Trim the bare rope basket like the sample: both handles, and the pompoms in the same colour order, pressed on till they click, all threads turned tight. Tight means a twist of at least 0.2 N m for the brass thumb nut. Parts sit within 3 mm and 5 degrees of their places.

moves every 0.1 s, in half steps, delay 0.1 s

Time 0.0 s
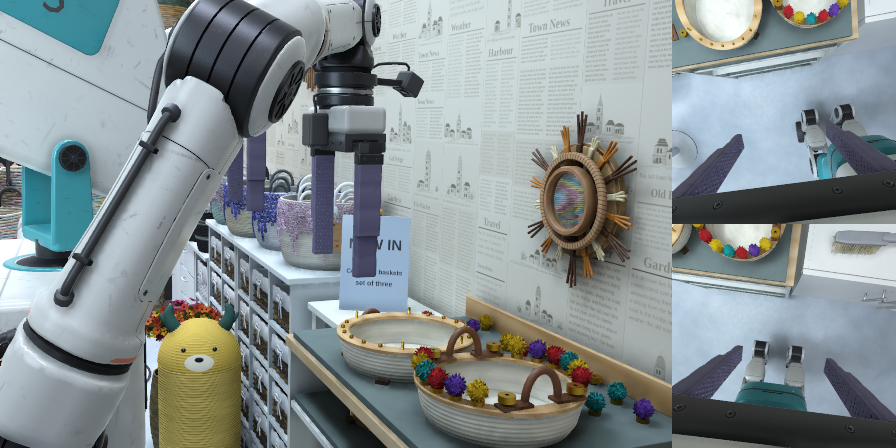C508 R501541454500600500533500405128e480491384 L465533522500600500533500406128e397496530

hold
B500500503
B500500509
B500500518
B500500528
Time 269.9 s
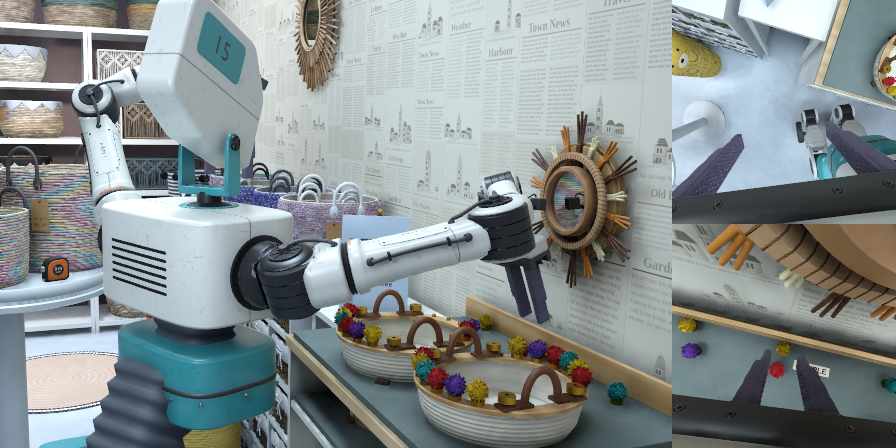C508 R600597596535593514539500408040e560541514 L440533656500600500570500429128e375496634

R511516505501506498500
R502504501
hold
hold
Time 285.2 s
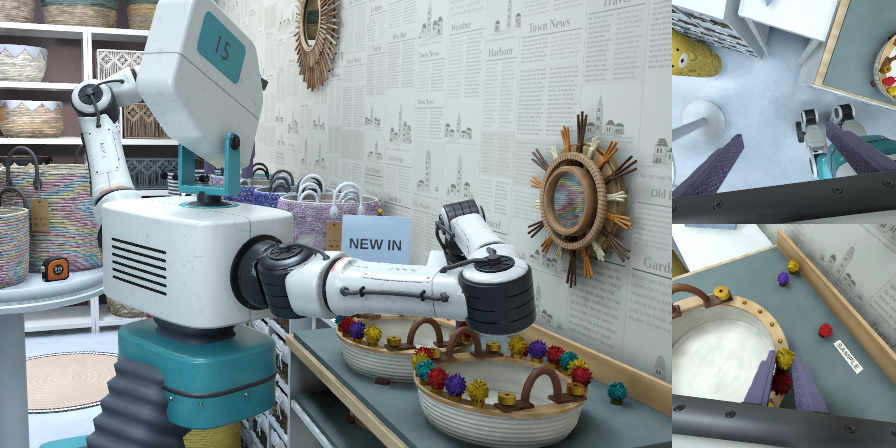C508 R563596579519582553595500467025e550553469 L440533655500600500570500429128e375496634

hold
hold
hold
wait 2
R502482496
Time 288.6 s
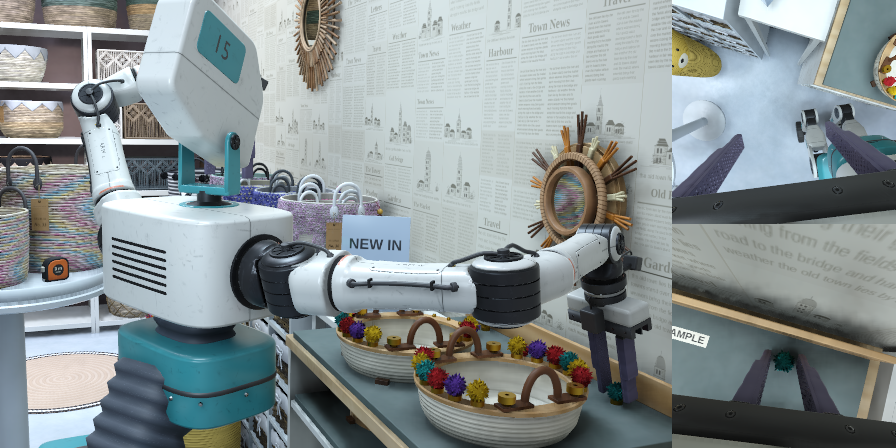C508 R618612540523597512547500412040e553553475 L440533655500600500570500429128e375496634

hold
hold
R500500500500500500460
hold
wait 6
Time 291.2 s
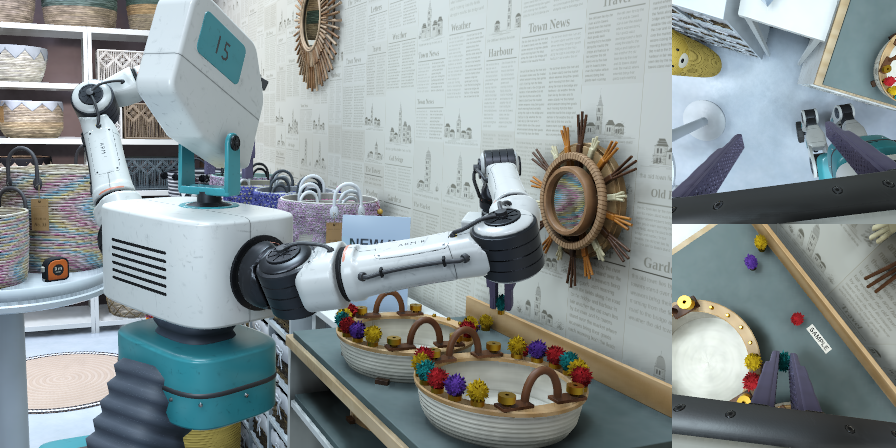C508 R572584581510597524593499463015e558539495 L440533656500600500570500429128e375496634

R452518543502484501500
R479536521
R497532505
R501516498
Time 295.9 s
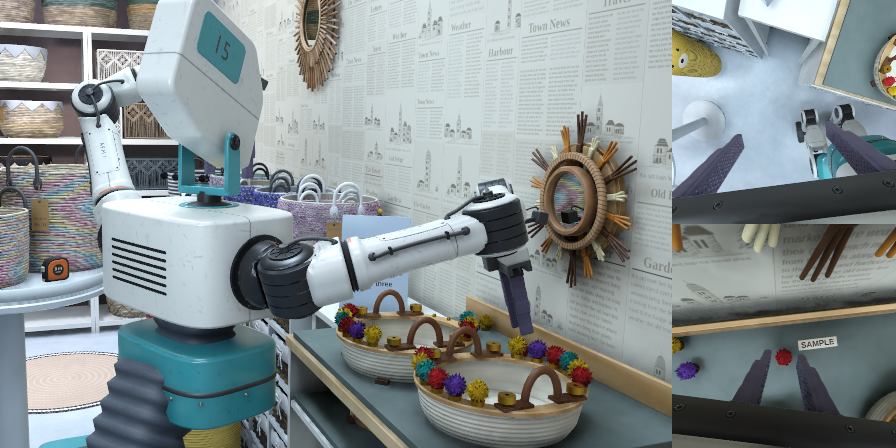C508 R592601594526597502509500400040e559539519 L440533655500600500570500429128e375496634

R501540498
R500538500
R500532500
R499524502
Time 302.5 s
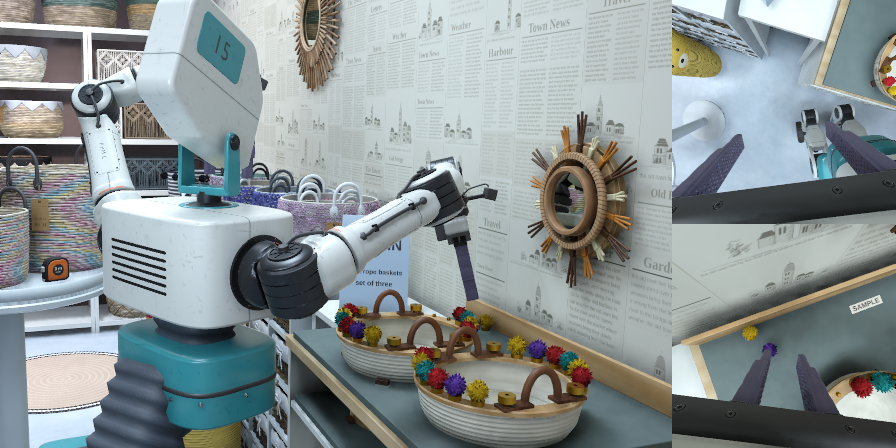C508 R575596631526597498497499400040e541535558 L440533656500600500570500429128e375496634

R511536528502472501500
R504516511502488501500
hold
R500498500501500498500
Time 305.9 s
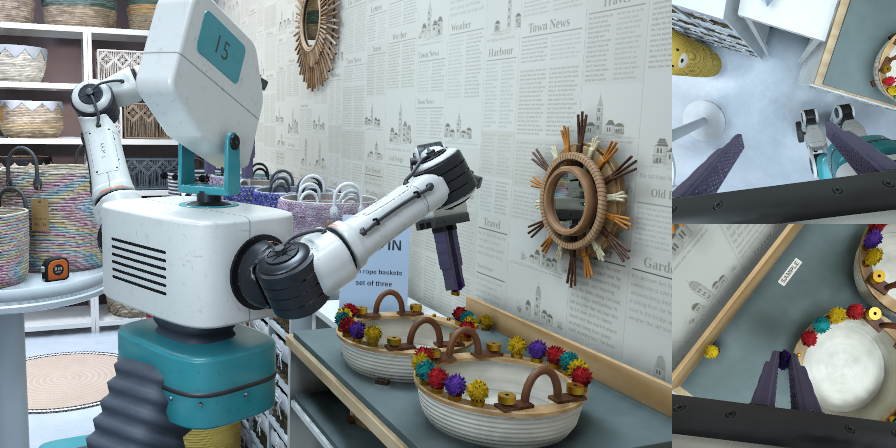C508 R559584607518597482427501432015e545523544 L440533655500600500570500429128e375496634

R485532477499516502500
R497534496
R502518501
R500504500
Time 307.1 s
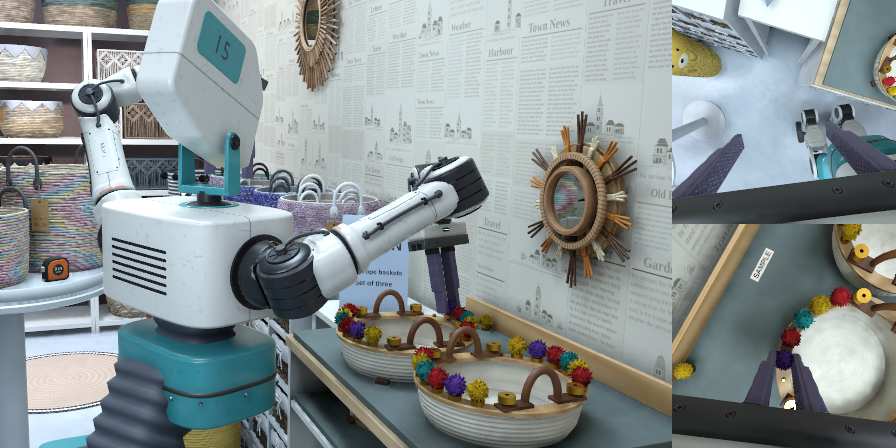C508 R558596604516597480422500437024e548527542 L440533655500600500570500429128e375496634

R500518500
R500522500
hold
hold
R500514500
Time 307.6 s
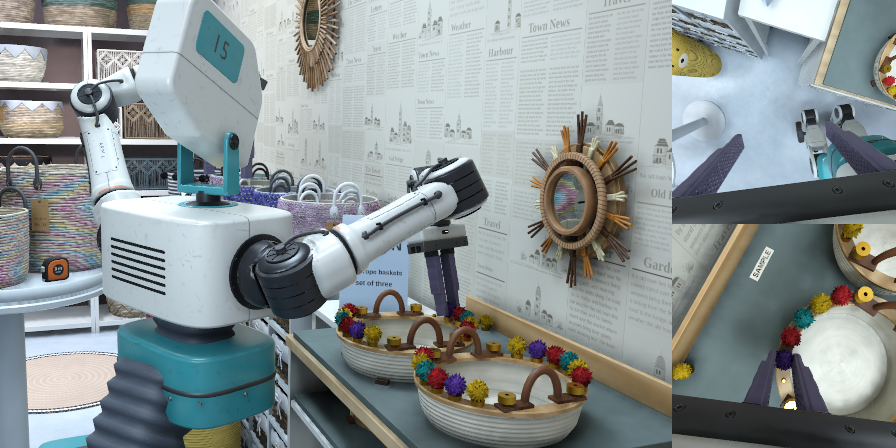C508 R558596604517597480422500437025e548527542 L440533655500600500570500429128e375496634

R500508500
R500504500
R500500500
hold
hold
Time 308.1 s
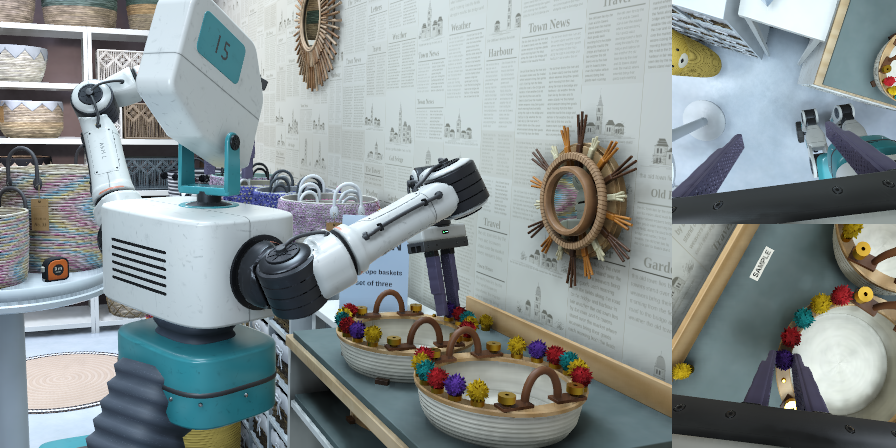C508 R558596604516597480422500437025e548527542 L440533655500600500570500429128e375496634

R500500500500500500515
hold
hold
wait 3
R502482501
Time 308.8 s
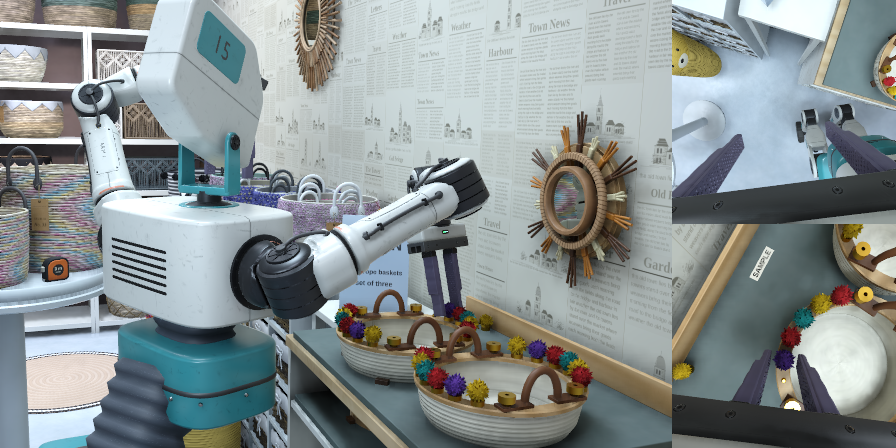C508 R558596604516597480422500437040e548527542 L440533655500600500570500429128e375496634

R505452504
R515430523498484499500
R533428552497454496500
R549454573496432494500e463492553
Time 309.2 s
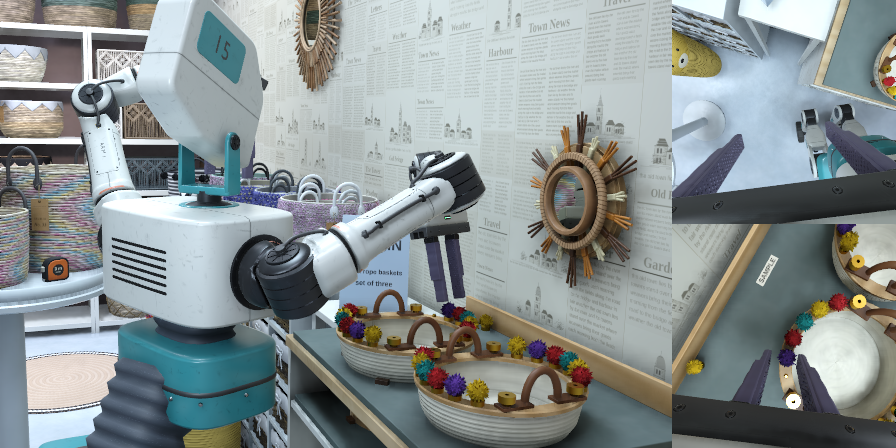C508 R560584608519596481429500430040e544524547 L440533655500600500570500429128e375496634

R556494581495420493500
R558526582495414491500
R554546580499412488500
R553556579501412489500
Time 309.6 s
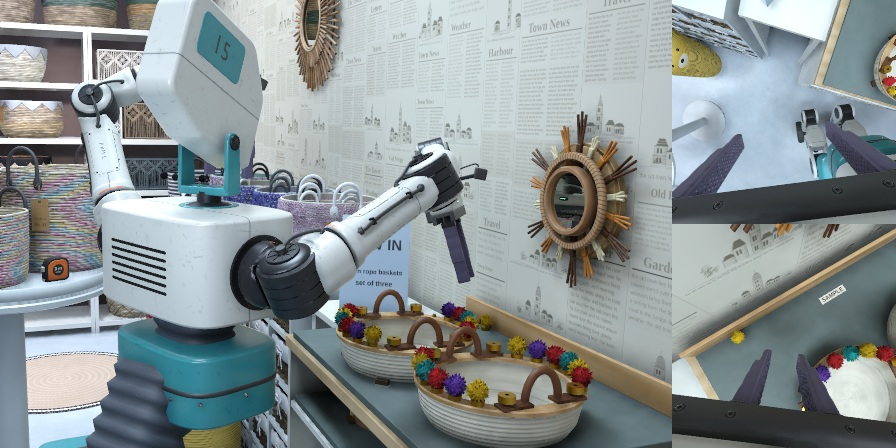C508 R572584625532595494482499402040e540529556 L440533656500600500570500429128e375496634

R554564580503412490500
R547562572504426493500
R537552556503450495500
R523534536503472495500
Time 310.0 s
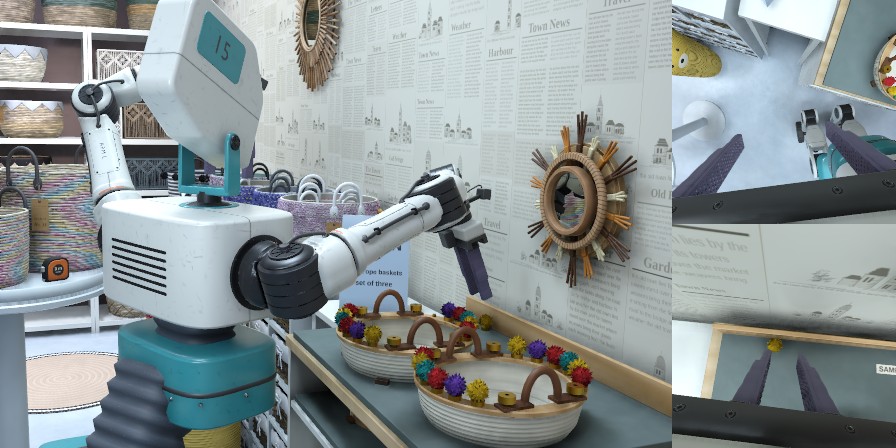C508 R583597641534593514540499408040e542539559 L440533655500600500570500429128e375496634

R510516516
R503504504
hold
hold
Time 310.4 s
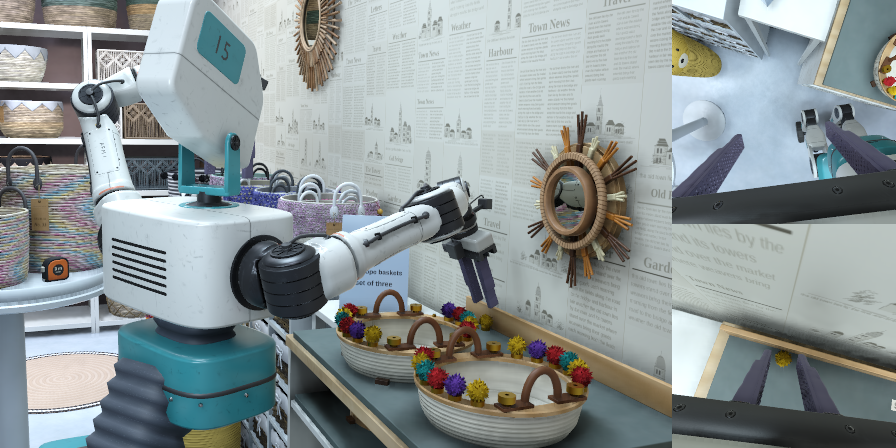C508 R584600644535592518547499412040e542540559 L440533655500600500570500429128e375496634

R500516500
R499532497
R497540496
R498538499
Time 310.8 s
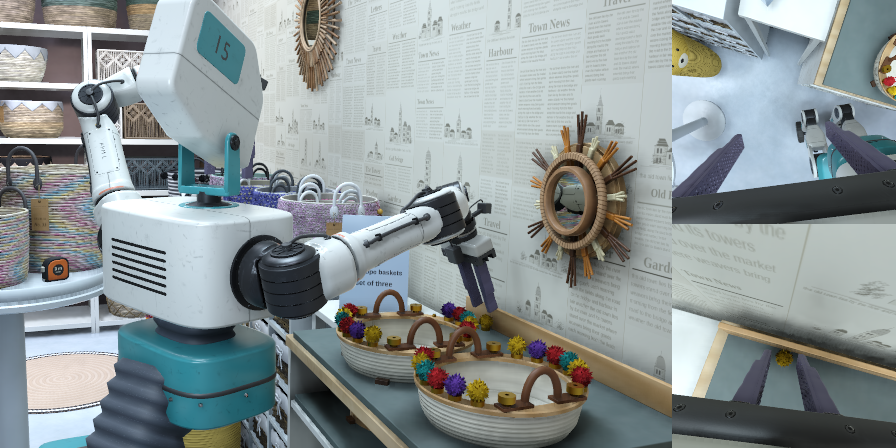C508 R584605644535592518547500412040e543542559 L440533655500600500570500429128e375496634

R497532501
R498526499
R500518500
R500510500
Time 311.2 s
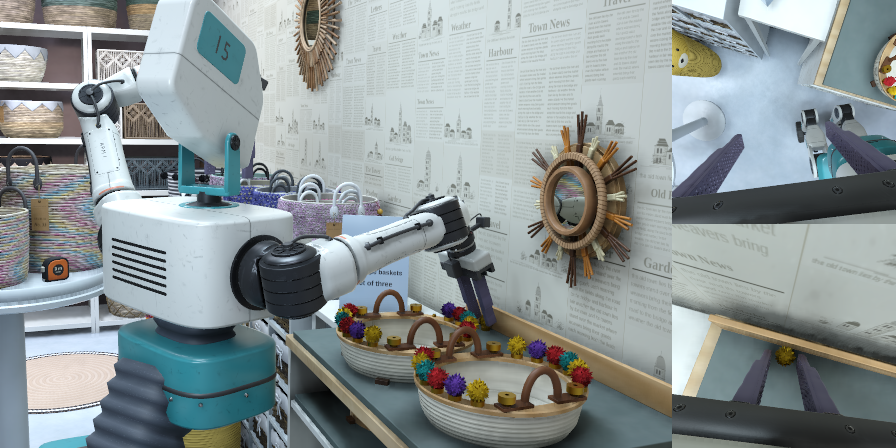C508 R584611644535592518547500412040e544545559 L440533655500600500570500429128e375496634

R500504500
hold
hold
R500500500500500500460
hold
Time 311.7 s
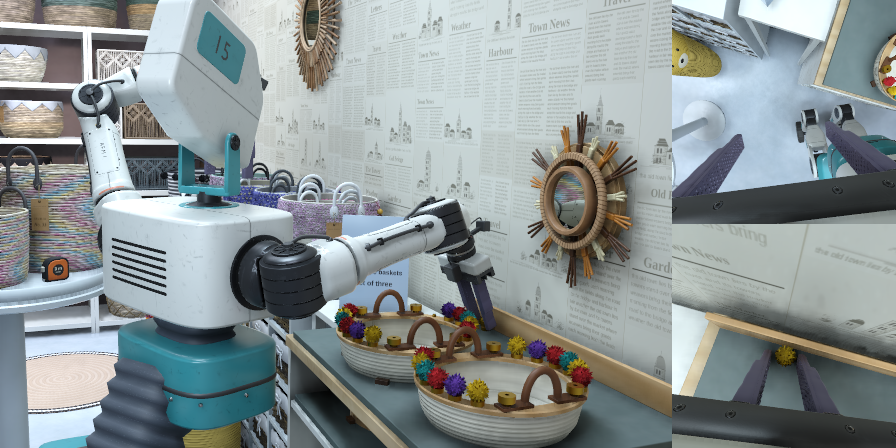C508 R584612644535592518547500412040e544545558 L440533655500600500570500429128e375496634

hold
hold
R498494499
R492468494
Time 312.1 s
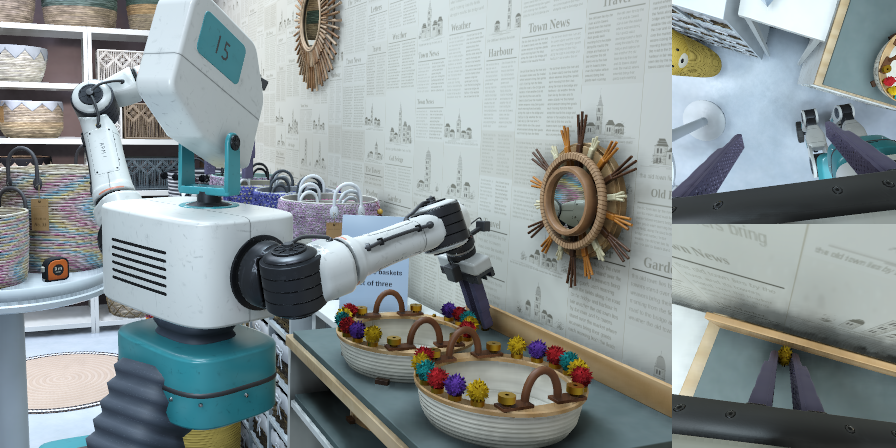C508 R584612644535592518547500412016e544545558 L440533655500600500570500429128e375496634

R484440483500506500500
R465422463502530501500
R445420444499554502500
R431428431499572502500e477434493
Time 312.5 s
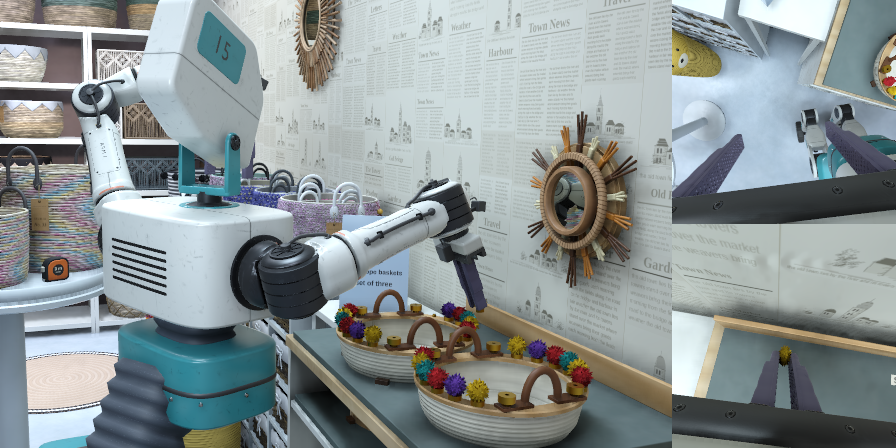C508 R576596636538592511527500404015e544534554 L440533655500600500570500429128e375496634

R423440425499584502500
R420450418497588501500
R418462417497584501500
R424482423499568502500
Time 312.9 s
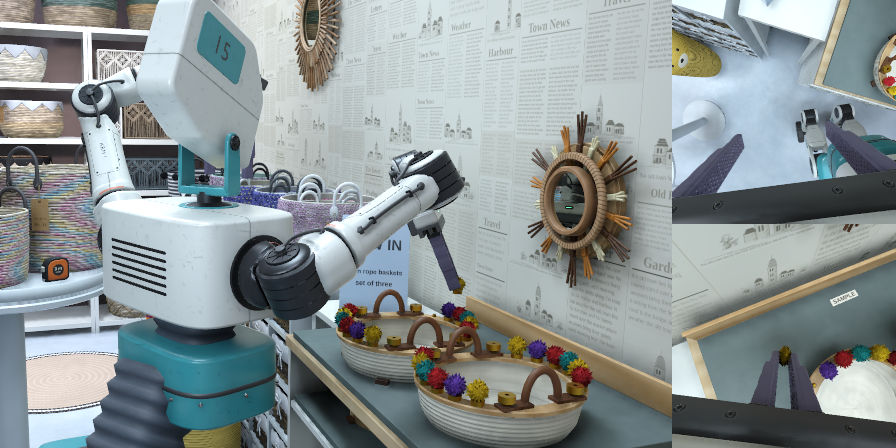C508 R559585619537592487464501407015e539523553 L440533656500600500570500429128e375496634

R436502435499548502500
R463524462497526501500
R487538489
R498528499499502502500
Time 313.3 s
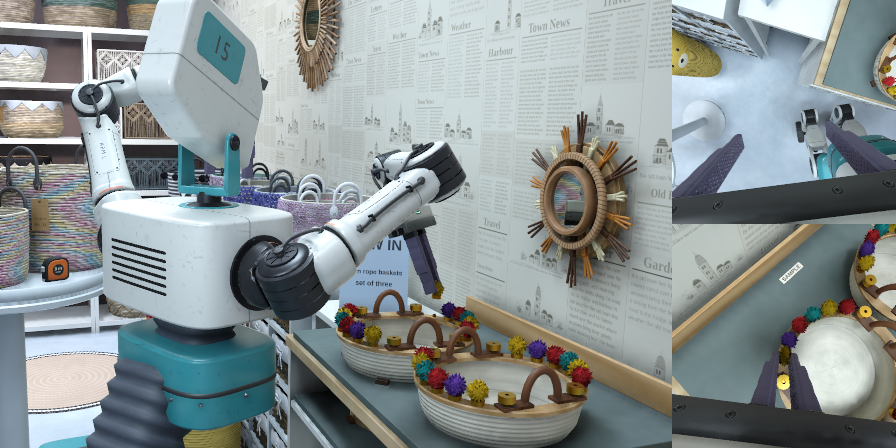C508 R551589610533592478444500417015e540523551 L440533655500600500570500429128e375496634

hold
R500500500
hold
R499502502
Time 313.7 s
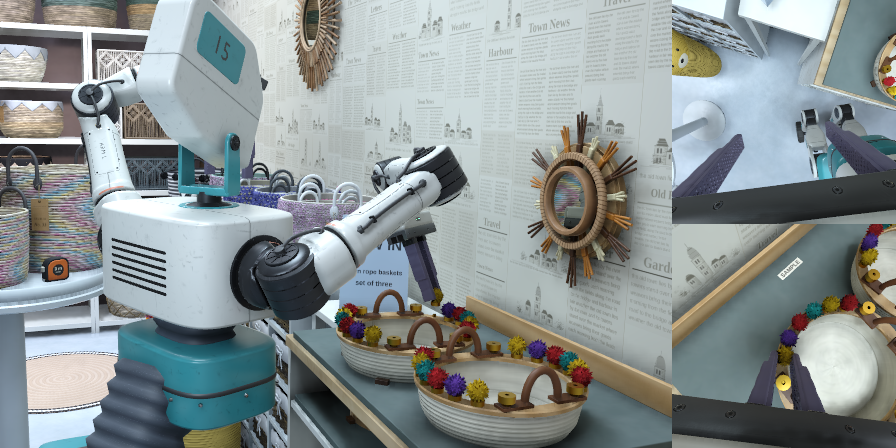C508 R551590610533592478444500417021e541523551 L440533655500600500570500429128e375496634

R499514502
R498524504
R499524502
R500518500
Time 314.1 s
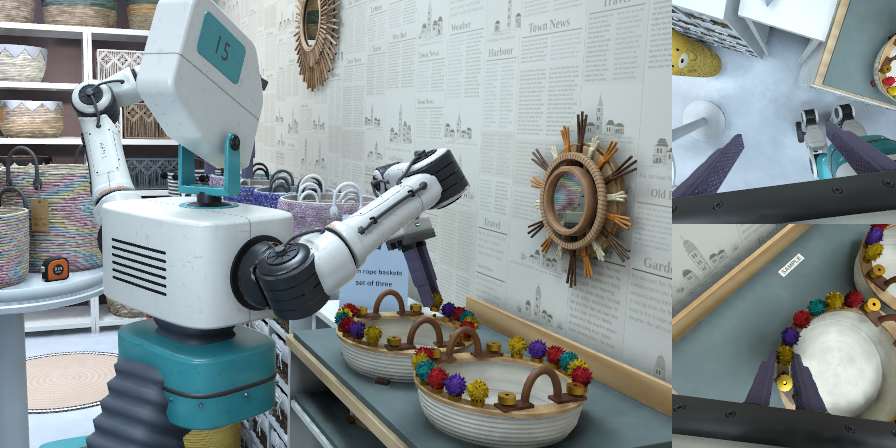C508 R550594610533592478444500417024e541525551 L440533656500600500570500429128e375496634

R500518500
R500520500
R503520499
R503522499e502502501
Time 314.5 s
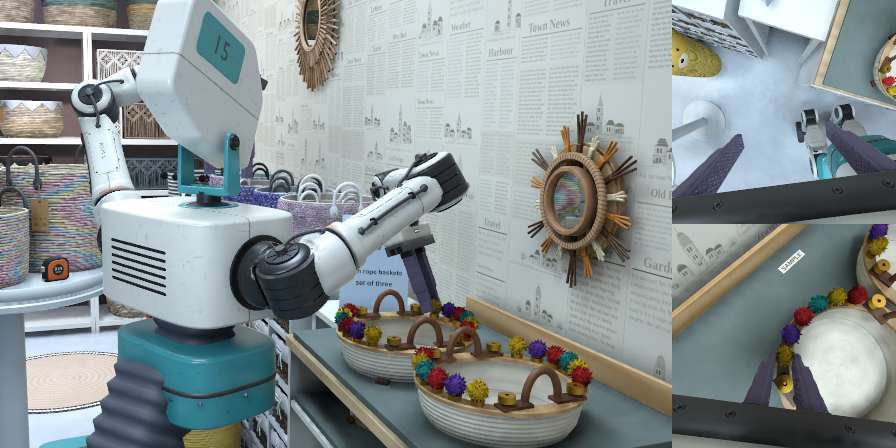C508 R550596610533592478444500417025e541526552 L440533655500600500570500429128e375496634

hold
hold
R502516501
R502510501
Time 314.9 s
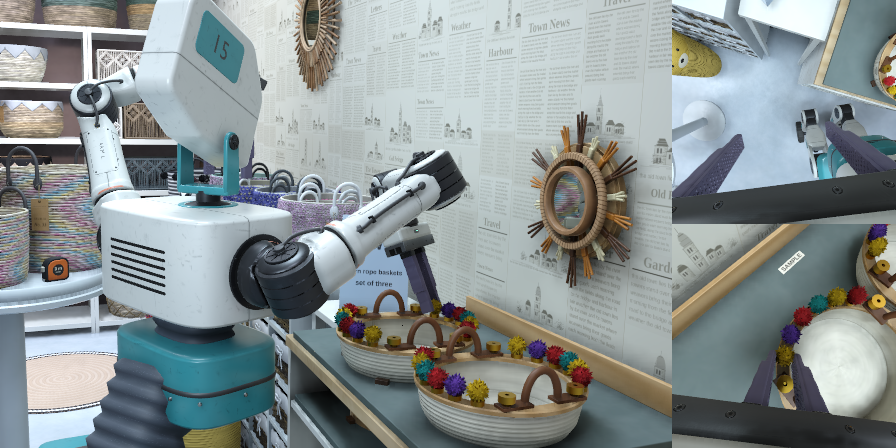C508 R550596610533592478444500417025e541525552 L440533655500600500570500429128e375496634

R502504501
R502502501
R502500501
hold
hold
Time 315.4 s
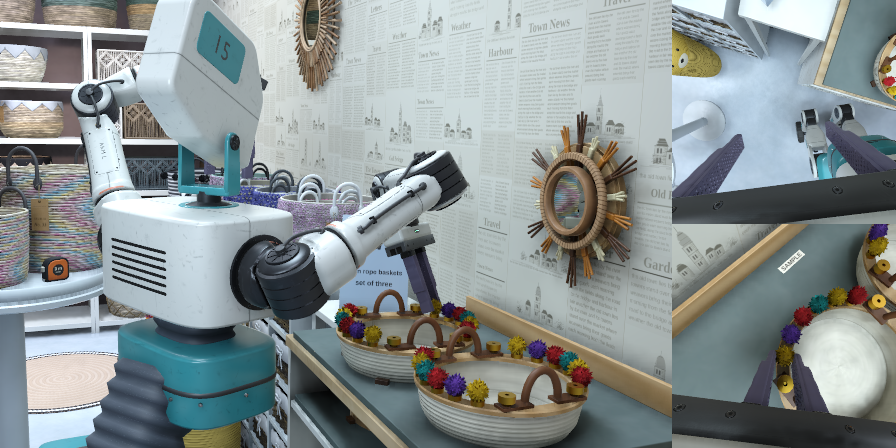C508 R550596610533592478444500417025e541525552 L440533655500600500570500429128e375496634

R502500501500500500525
hold
hold
hold
hold
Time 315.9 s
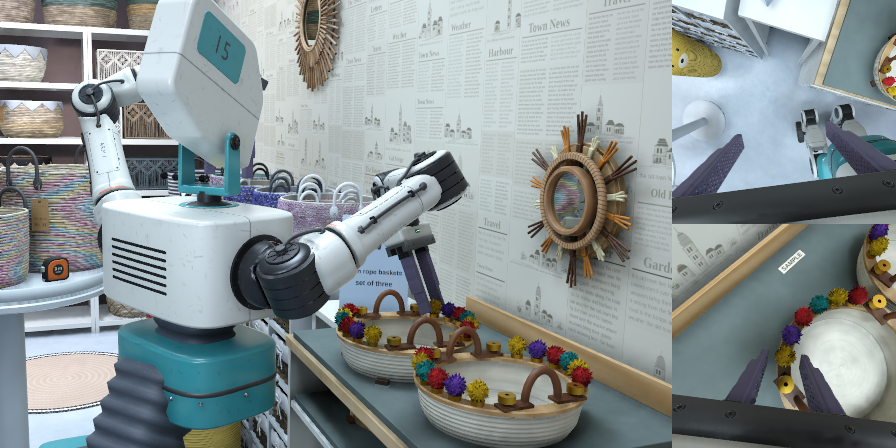C508 R551596610533592478444500417050e541525552 L440533655500600500570500429128e375496634

hold
R498486499
R496460498
R490434497
R480416495e472452489
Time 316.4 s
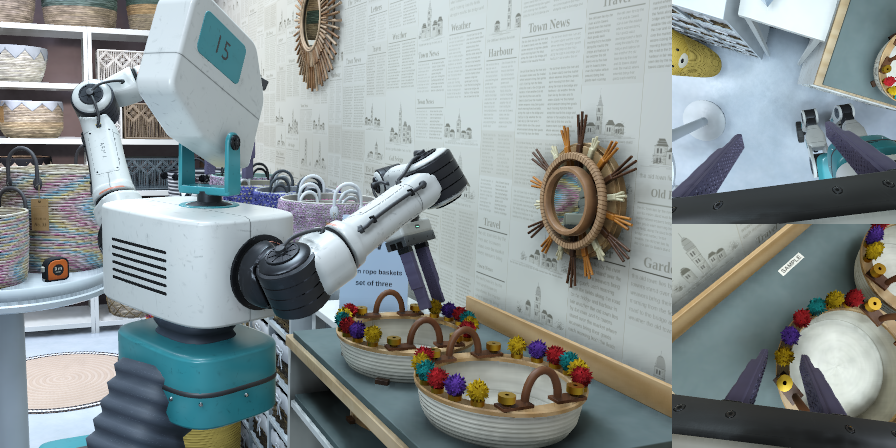C508 R550590610533592478444500417050e540522551 L440533655500600500570500429128e375496634

R473408491e460438487
R466406488500500500500e452434483
R464420487e461448485
R469442487e470466490
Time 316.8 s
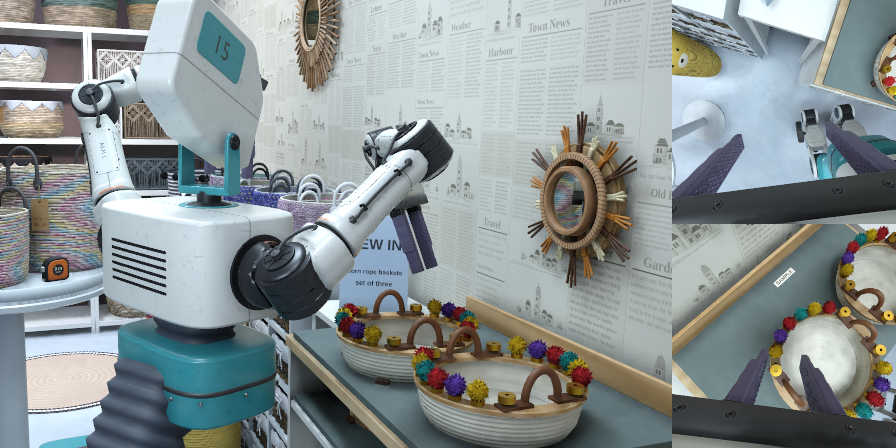C508 R543570608533592479444500417050e530508548 L440533655500600500570500429128e375496634

R479466492e478478494
Re489490499
hold
hold
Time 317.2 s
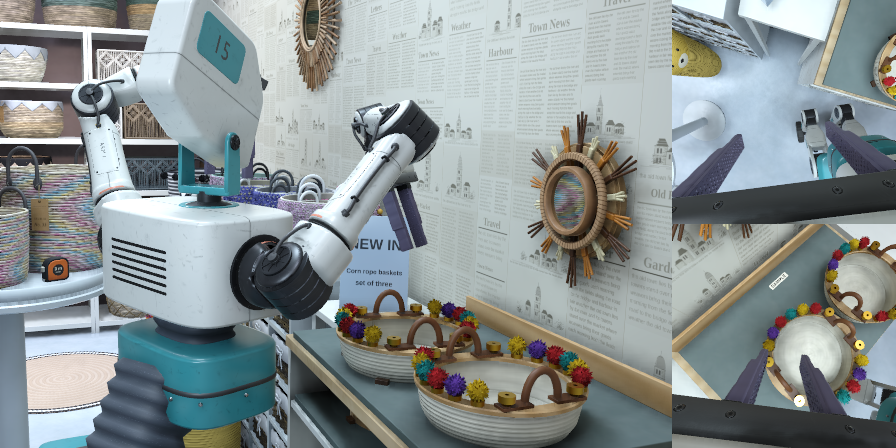C508 R540563606533592478444500417050e528505547 L440533655500600500570500429128e375496634

R500500500
hold
hold
hold
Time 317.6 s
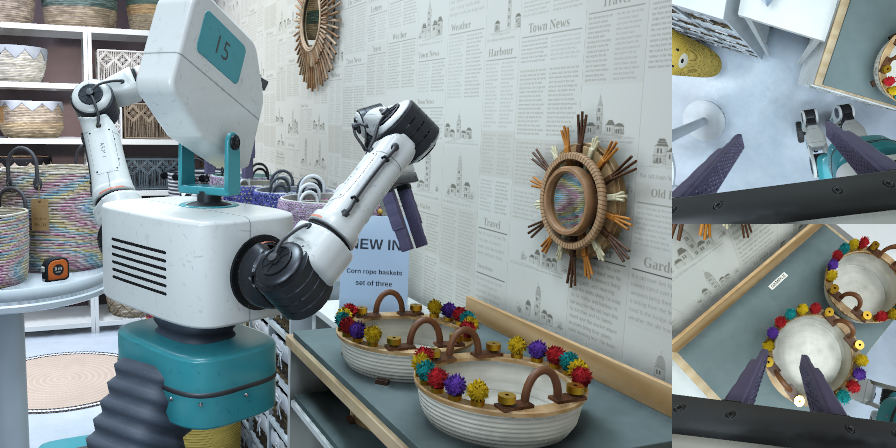C508 R540563606532592478444500417050e528506547 L440533655500600500570500429128e375496634

hold
hold
hold
hold
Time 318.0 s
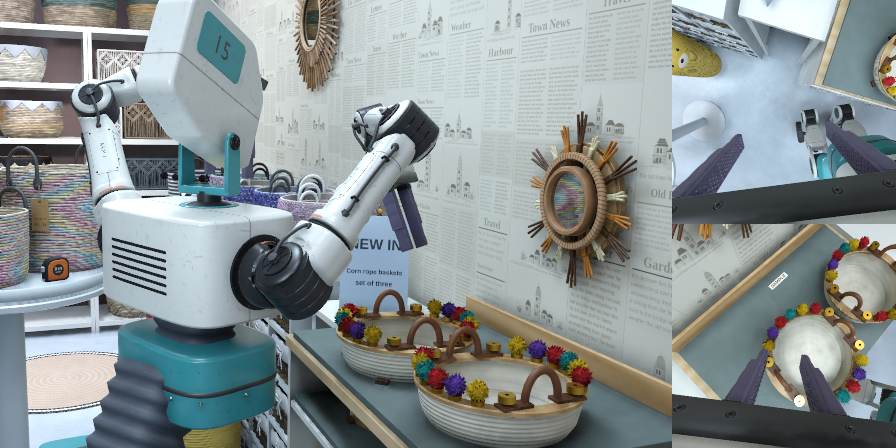C508 R540563607533592478444500417050e528506547 L440533655500600500570500429128e375496634

done
